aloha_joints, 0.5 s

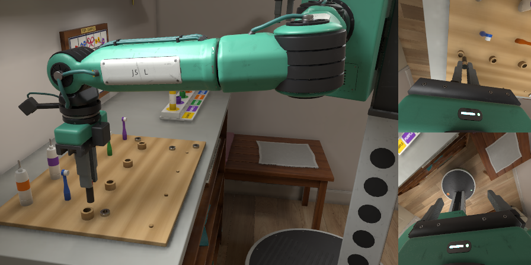R joints 117 46 -75 138 -52 98 -83, 302 -156 337, 0 0 -100, 0 -100 0, 110. L joints 92 106 -98 89 89 -84 6, 332 766 91, 0 0 -100, 38 -93 0, 12. Torso joints 646. Base. Camera -154 1152 426, 49 -79 -38, -85 -53 2
[1.613, 1.845, -1.713, 1.558, 1.559, -1.461, 0.100, 0.11, 2.041, 0.796, -1.309, 2.400, -0.902, 1.705, -1.446, 1.00, 0.646, 0.000, 0.000, 0.000]

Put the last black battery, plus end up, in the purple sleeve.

[1.623, 1.836, -1.615, 1.859, 1.556, -1.573, 0.410, 0.00, 2.042, 0.795, -1.308, 2.398, -0.900, 1.706, -1.446, 1.00, 0.645, 0.000, 0.000, 0.000]
